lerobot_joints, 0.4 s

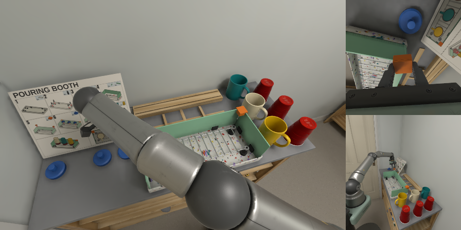R joints -6 56 -37 50 11 86 105, 675 -159 162, -19 -28 -94, 83 -55 0, 37. Torso joints 520. Base. Camera 412 101 682, 22 -58 -78, -94 -35 -1
{"j1.pos": -6.5, "j2.pos": 56.2, "j3.pos": -36.6, "j4.pos": 50.1, "j5.pos": 10.9, "j6.pos": 85.6, "j7.pos": 104.7, "grip.pos": 34, "t1.pos": 520.2, "forward.pos": 0.0, "left.pos": 0.0, "turn_left.pos": 0.0}

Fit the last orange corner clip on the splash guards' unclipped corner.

{"j1.pos": -4.0, "j2.pos": 57.3, "j3.pos": -38.4, "j4.pos": 49.1, "j5.pos": 14.2, "j6.pos": 90.6, "j7.pos": 116.5, "grip.pos": 31, "t1.pos": 520.2, "forward.pos": 0.0, "left.pos": 0.0, "turn_left.pos": 0.0}
